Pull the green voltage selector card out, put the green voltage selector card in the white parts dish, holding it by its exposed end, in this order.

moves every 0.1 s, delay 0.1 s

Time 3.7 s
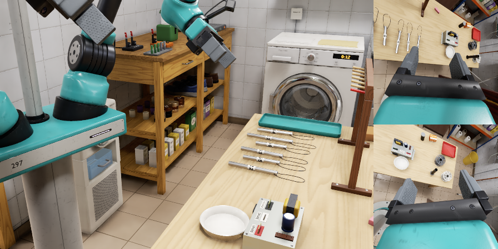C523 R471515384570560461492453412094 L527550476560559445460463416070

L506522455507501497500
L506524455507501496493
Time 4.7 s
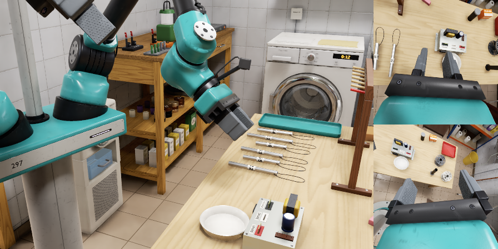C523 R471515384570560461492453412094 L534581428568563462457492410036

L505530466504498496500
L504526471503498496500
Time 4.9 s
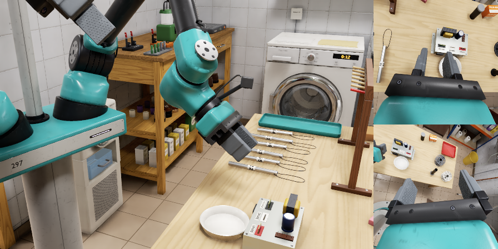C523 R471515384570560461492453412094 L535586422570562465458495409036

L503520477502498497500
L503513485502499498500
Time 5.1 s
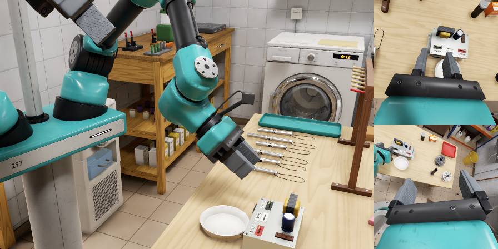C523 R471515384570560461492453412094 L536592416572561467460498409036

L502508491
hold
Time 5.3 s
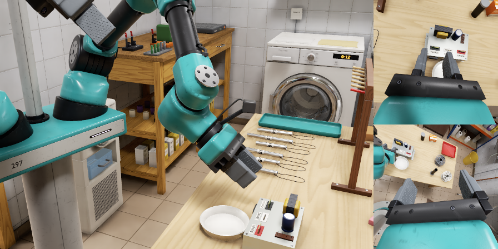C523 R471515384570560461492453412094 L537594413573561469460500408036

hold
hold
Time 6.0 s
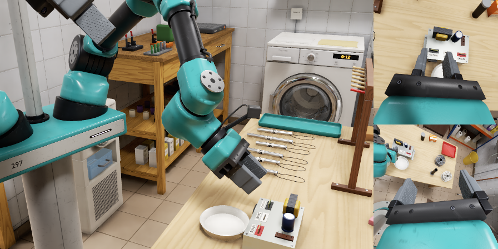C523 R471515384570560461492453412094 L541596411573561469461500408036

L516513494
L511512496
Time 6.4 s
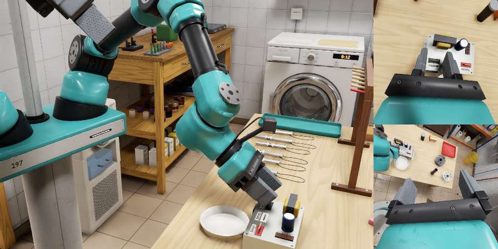C523 R471515384570560461492453412094 L547602408573561469461500408036

L501502500
L501500500
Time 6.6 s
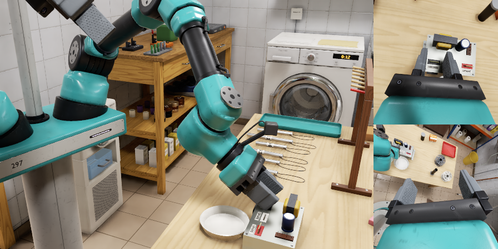C523 R471515384570560461492453412094 L547603408573561470462500408036

L501499500500500500472
L500500500
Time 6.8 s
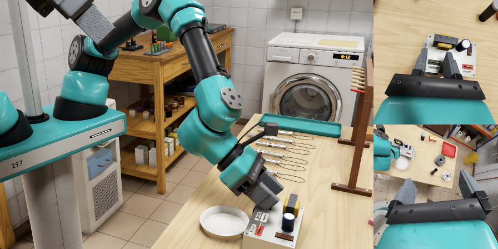C523 R471515384570560461492453412094 L547603408573561470462500408036

hold
hold
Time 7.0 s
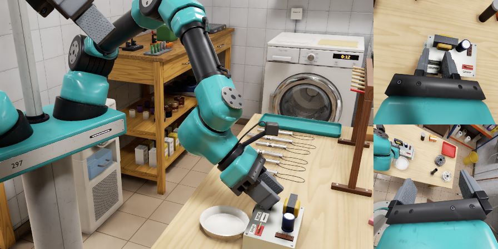C523 R471515384570560461492453412094 L548603408573561470462500408025

hold
hold
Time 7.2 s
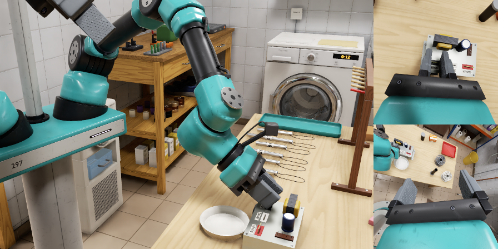C523 R471515384570560461492453412094 L547603408573561470462500408019

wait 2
L500497500
L500495500
L500491500
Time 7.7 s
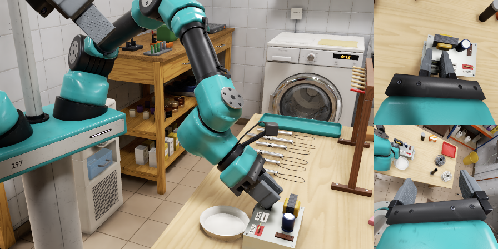C523 R471515384570560461492453412094 L547603408573561470462500408019

L500488500
L500485500
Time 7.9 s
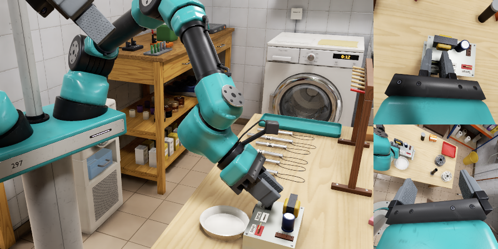C523 R471515384570560461492453412094 L547601408573561470462500408019

L500486499
L496486499501500502500
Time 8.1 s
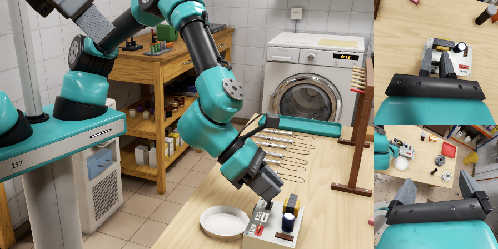C523 R471515384570560461492453412094 L547598408573561470462500408019

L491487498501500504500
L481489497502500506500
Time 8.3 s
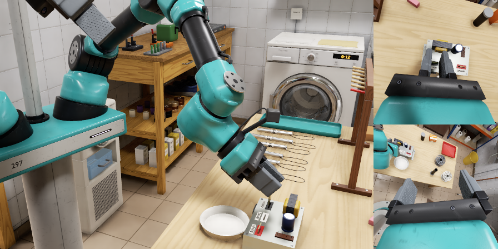C523 R471515384570560461492453412094 L547595408573562470462500407019

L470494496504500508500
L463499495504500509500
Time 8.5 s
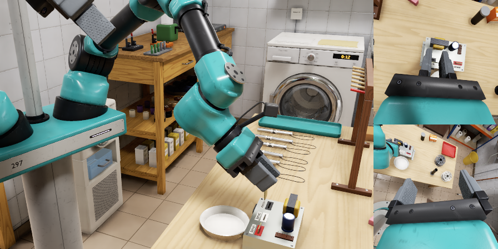C523 R471515384570560461492453412094 L543593407570565471462500408019

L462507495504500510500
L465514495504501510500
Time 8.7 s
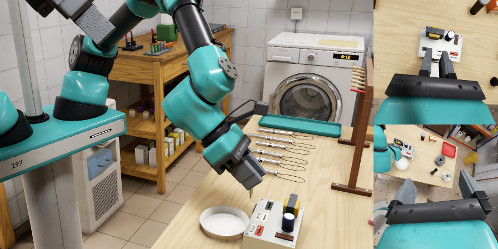C523 R471515384570560461492453412094 L533592406564572474462500407019

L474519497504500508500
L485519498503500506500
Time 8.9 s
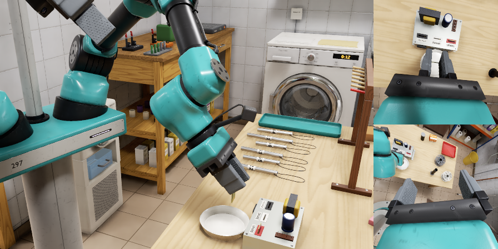C523 R471515384570560461492453412094 L526596405559577475462500408019

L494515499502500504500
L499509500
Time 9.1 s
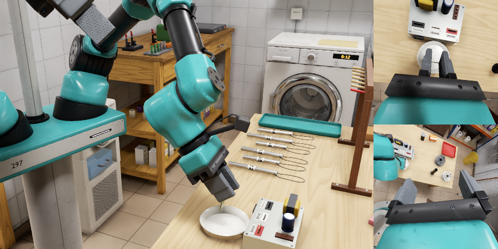C523 R471515384570560461492453412094 L524599404557579477462500408019

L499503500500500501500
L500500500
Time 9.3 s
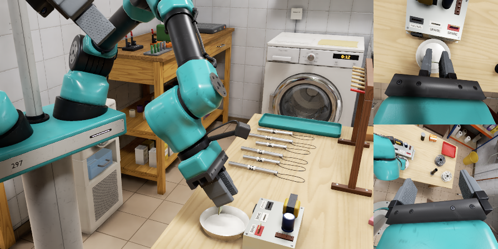C523 R471515384570560461492453412094 L523601404555580477462500408019

hold
L500501500
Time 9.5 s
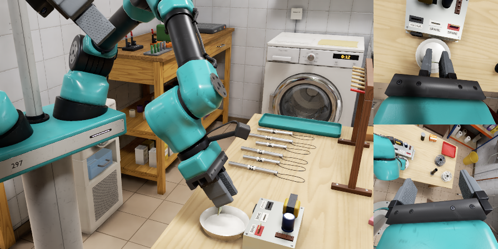C523 R471515384570560461492453412094 L523601404555581477462500408019

L501506500
L501512500
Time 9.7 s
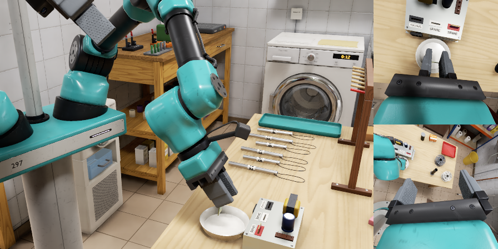C523 R471515384570560461492453412094 L523601404555581477462500408019

L501515500
L500514500
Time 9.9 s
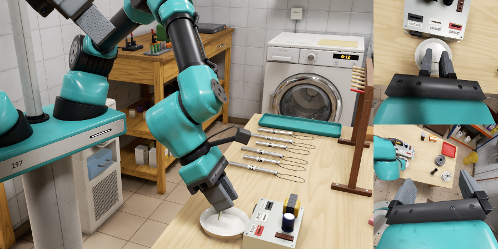C523 R471515384570560461492453412094 L524604404555581477462500408019

L500510500
L500505500500500500515
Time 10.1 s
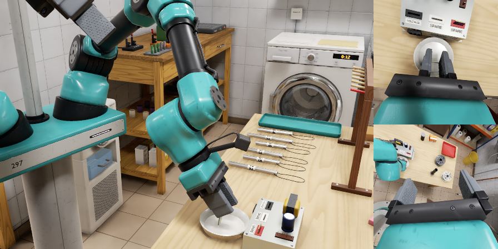C523 R471515384570560461492453412094 L524607404555581477462500408019

hold
L500501500
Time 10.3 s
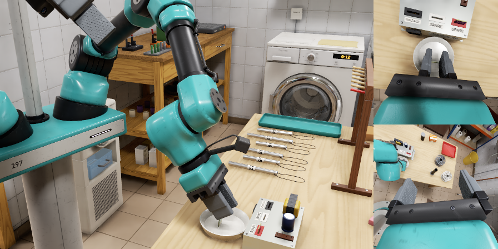C523 R471515384570560461492453412094 L524608404555581477462500408024

hold
hold
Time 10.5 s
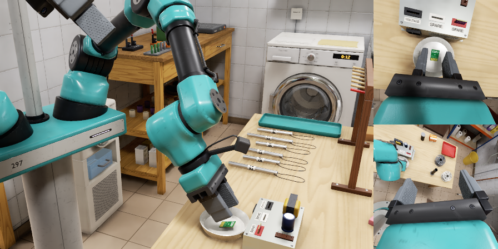C523 R471515384570560461492453412094 L524608404555581477462500408034

hold
hold
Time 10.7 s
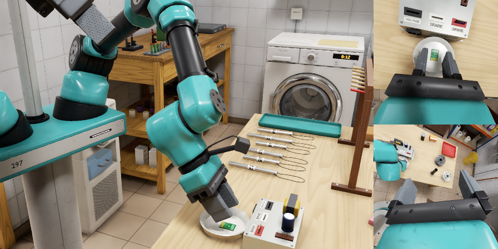C523 R471515384570560461492453412094 L524608404555581477462500408034

L500491500500500500509
L498480501500500500529
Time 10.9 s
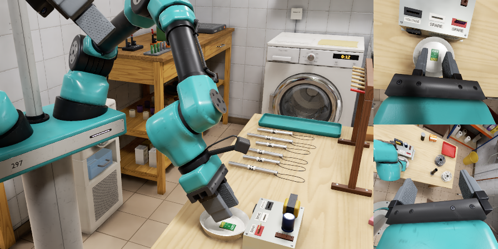C523 R471515384570560461492453412094 L524608404555581477462500408034

L493468503
L488460504500500500539
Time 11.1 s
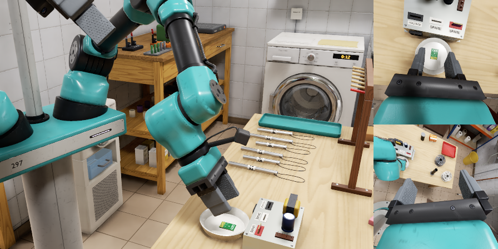C523 R471515384570560461492453412094 L523602405555581477462500408049

L483455507
L480460509500500500532
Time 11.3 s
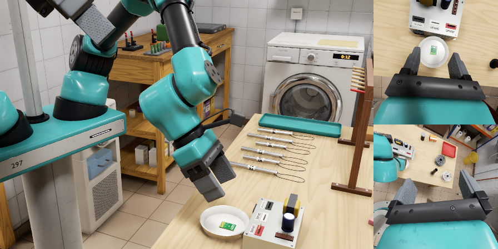C523 R471515384570560461492453412094 L519591406555580477462500408072

L481469508
L485479506
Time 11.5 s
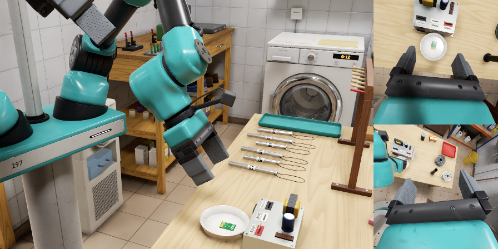C523 R471515384570560461492453412094 L514583408555580477462500408090

L492489504
L497497501
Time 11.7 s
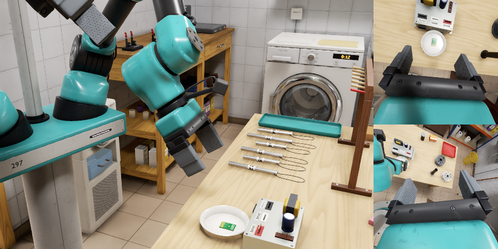C523 R471515384570560461492453412094 L512581409555580477462500408094

hold
hold
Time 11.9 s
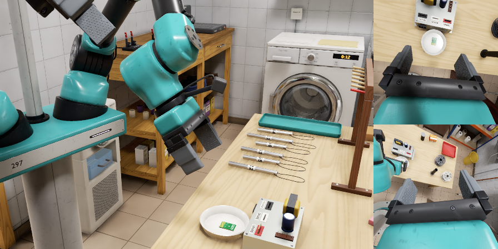C523 R471515384570560461492453412094 L512581409555580477462500408094

hold
hold
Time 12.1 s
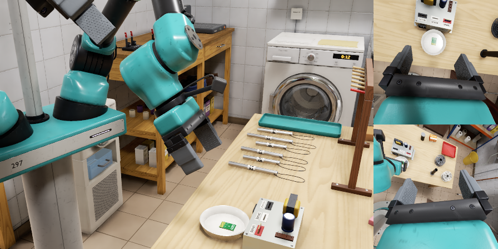C523 R471515384570560461492453412094 L512581409555580477462500408094

hold
hold
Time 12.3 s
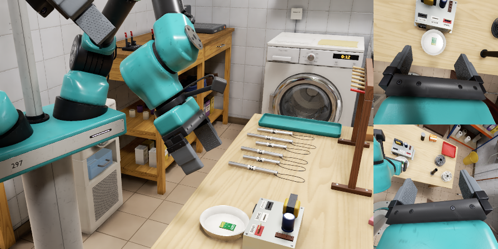C523 R471515384570560461492453412094 L512581409555580477462500408094

hold
hold
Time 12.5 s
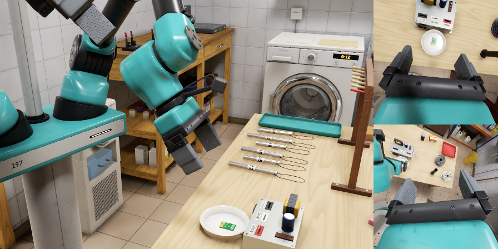C523 R471515384570560461492453412094 L512581409555580477462500408094

done
